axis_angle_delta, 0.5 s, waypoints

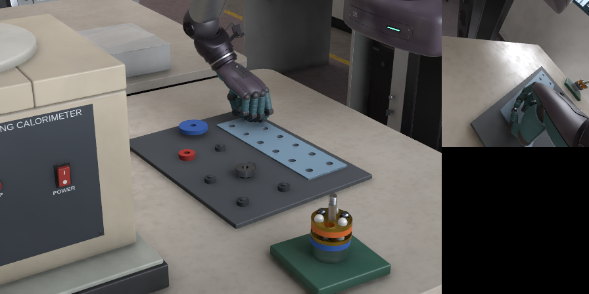R 337 -133 9, 0 0 -100, -47 88 0, 2, tips 18 34 106, 19 58 108, 7 44 71, -10 40 63, -21 39 56. Base. Camera 1063 1104 631, -42 -80 -43, -88 47 -1

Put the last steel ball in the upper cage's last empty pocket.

position: 0.0 0.0 1.6; gripper: 0.0; thumb: 0.0 0.6 -0.2; index: 0.1 -0.7 -0.3; middle: 0.0 0.0 -0.5; ring: 0.0 0.0 -0.5; little: 0.0 0.1 -0.3
base: 0.0 0.0 0.0
